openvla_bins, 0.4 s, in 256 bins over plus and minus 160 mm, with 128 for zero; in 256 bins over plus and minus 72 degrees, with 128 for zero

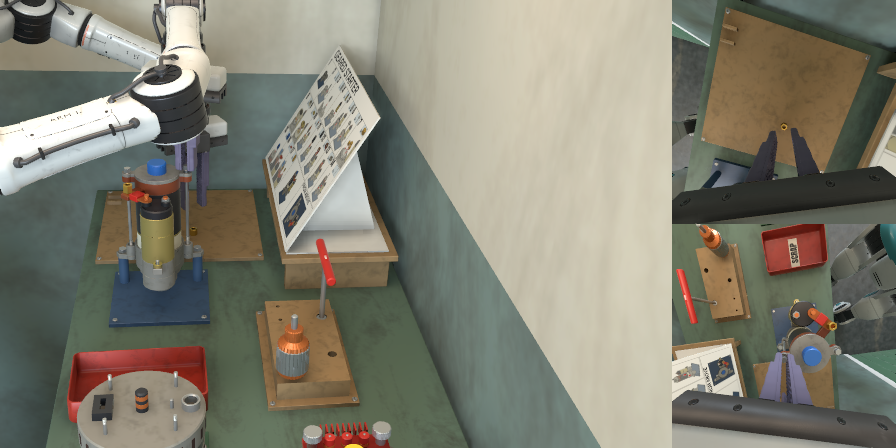R -253 -105 1433, -6 88 47, -99 -11 9, 9. L -284 -46 1685, -7 88 47, 82 -21 52, 26. Base. Camera 846, 7 -88 -47

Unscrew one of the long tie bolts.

128 128 128 128 128 128 37 128 128 128 128 128 128 52 128 128 128
